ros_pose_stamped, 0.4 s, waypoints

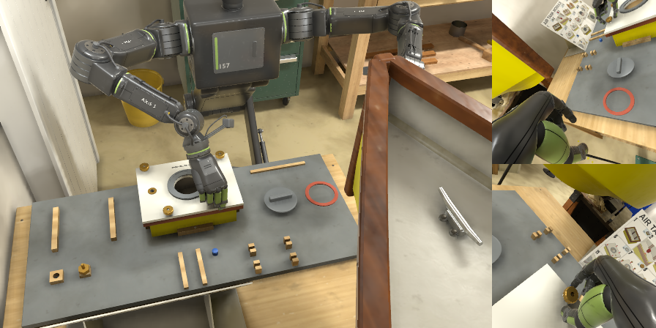R 539 -169 132, 0 -1 -100, 96 27 0, 19, tips 15 23 124, 15 71 125, 7 43 74, -10 40 66, -22 39 59. L 497 295 191, 1 0 -100, -68 73 -1, 22, tips 15 -21 124, 15 -73 125, 7 -43 74, -10 -40 66, -21 -39 60. Base. Camera 1373 -309 1095, -69 18 -70, 25 97 1
right_pose: {position: {x: 0.5389, y: -0.1687, z: 0.1319}, orientation: {x: 0.604, y: 0.797, z: -0.003, w: 0.003}}
right_gripper: {position: 0.0187}
right_thumb: {thumb_x: 0.0152, thumb_y: 0.0230, thumb_z: 0.1243}
right_index: {index_x: 0.0151, index_y: 0.0706, index_z: 0.1251}
right_middle: {middle_x: 0.0067, middle_y: 0.0430, middle_z: 0.0742}
right_ring: {ring_x: -0.0097, ring_y: 0.0403, ring_z: 0.0657}
right_little: {little_x: -0.0216, little_y: 0.0393, little_z: 0.0592}
left_pose: {position: {x: 0.4971, y: 0.2953, z: 0.1908}, orientation: {x: -0.368, y: 0.930, z: -0.003, w: 0.003}}
left_gripper: {position: 0.0222}
left_thumb: {thumb_x: 0.0153, thumb_y: -0.0209, thumb_z: 0.1243}
left_index: {index_x: 0.0149, index_y: -0.0731, index_z: 0.1254}
left_middle: {middle_x: 0.0067, middle_y: -0.0431, middle_z: 0.0743}
left_ring: {ring_x: -0.0097, ring_y: -0.0401, ring_z: 0.0661}
left_little: {little_x: -0.0210, little_y: -0.0394, little_z: 0.0598}
base: {forward: 0.0000, left: 0.0000, turn_left: 0.000}

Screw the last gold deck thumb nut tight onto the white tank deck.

right_pose: {position: {x: 0.5416, y: -0.1676, z: 0.1326}, orientation: {x: 0.372, y: 0.928, z: -0.002, w: 0.001}}
right_gripper: {position: 0.0189}
right_thumb: {thumb_x: 0.0154, thumb_y: 0.0229, thumb_z: 0.1244}
right_index: {index_x: 0.0151, index_y: 0.0709, index_z: 0.1250}
right_ring: {ring_x: -0.0098, ring_y: 0.0403, ring_z: 0.0651}
right_little: {little_x: -0.0215, little_y: 0.0394, little_z: 0.0598}
left_pose: {position: {x: 0.4973, y: 0.2957, z: 0.1908}, orientation: {x: -0.368, y: 0.930, z: -0.002, w: 0.003}}
left_gripper: {position: 0.0219}
left_thumb: {thumb_x: 0.0150, thumb_y: -0.0202, thumb_z: 0.1243}
left_index: {index_x: 0.0149, index_y: -0.0728, index_z: 0.1254}
left_middle: {middle_x: 0.0066, middle_y: -0.0431, middle_z: 0.0745}
left_ring: {ring_x: -0.0097, ring_y: -0.0406, ring_z: 0.0655}
left_little: {little_x: -0.0208, little_y: -0.0394, little_z: 0.0599}
base: {forward: 0.0001, left: 0.0000, turn_left: 0.000}
